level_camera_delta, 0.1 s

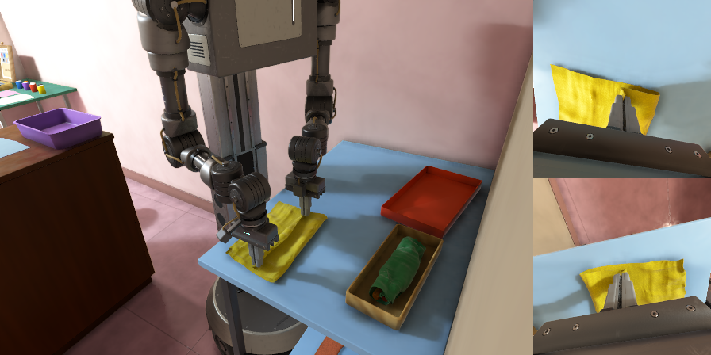R -63 597 632, 0 100 0, -82 0 57, 2. L 81 598 838, 0 100 -1, 82 -1 -57, 2. Base. Camera 623, -3 49 87, 100 7 0

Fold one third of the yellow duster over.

R496507502500500500513 L497506502501500500513 B500500500
